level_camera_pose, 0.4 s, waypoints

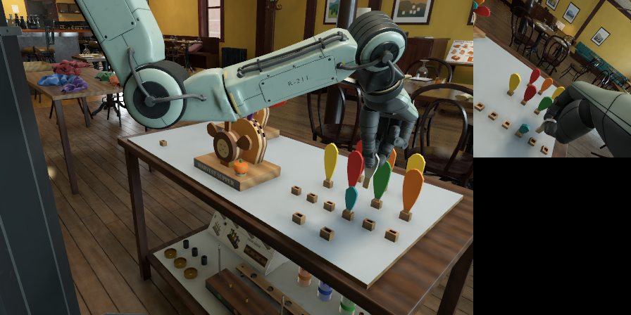R 284 246 611, -1 100 3, 76 -1 65, 1, tips 19 46 148, 30 65 150, 8 66 149, -13 49 70. Base. Camera 420, 0 38 93, 100 -1 0
R571562403499600503576499565001t500500500i500500500m500500500r500500500 B500500500

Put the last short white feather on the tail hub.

R555552419488598515577500564000t502518493i498491496m499492496r500503497
